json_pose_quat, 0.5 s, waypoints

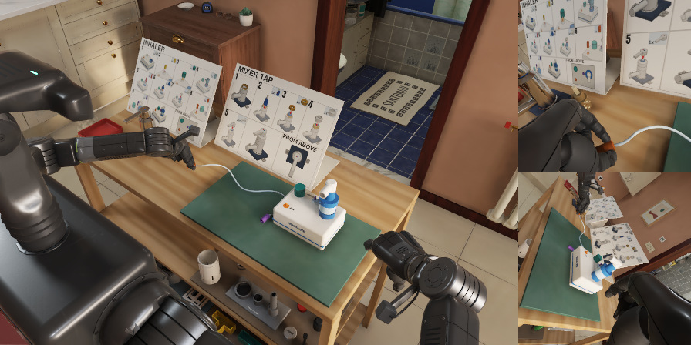R 433 -359 203, 34 12 -93, 40 88 26, 56, tips 15 -1 125, 16 95 126, 7 43 74, -10 40 66, -21 39 60. L 534 315 65, 25 -22 -94, -66 -76 0, 2, tips 15 -35 125, 16 -61 125, 6 -44 67, -10 -41 59, -21 -40 54. Base. Camera -96 -452 883, 59 46 -66, 61 -79 -1
{"right": {"position": [0.433, -0.359, 0.203], "rotation": [0.157, 0.223, 0.957, 0.097], "gripper": 0.056, "thumb": [0.015, -0.001, 0.125], "index": [0.016, 0.095, 0.126], "middle": [0.007, 0.043, 0.074], "ring": [-0.010, 0.040, 0.066], "little": [-0.021, 0.039, 0.060]}, "left": {"position": [0.534, 0.315, 0.065], "rotation": [0.059, 0.923, -0.345, 0.160], "gripper": 0.002, "thumb": [0.015, -0.035, 0.125], "index": [0.016, -0.061, 0.125], "middle": [0.006, -0.044, 0.067], "ring": [-0.010, -0.041, 0.059], "little": [-0.021, -0.040, 0.054]}, "base": [0.000, 0.000, 0.000]}

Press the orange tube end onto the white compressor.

{"right": {"position": [0.432, -0.359, 0.203], "thumb": [0.015, -0.001, 0.124], "middle": [0.007, 0.044, 0.074]}, "left": {"position": [0.493, 0.367, 0.061], "rotation": [0.090, 0.841, -0.514, 0.146], "gripper": 0.000, "thumb": [0.016, -0.041, 0.123], "index": [0.016, -0.056, 0.124]}}
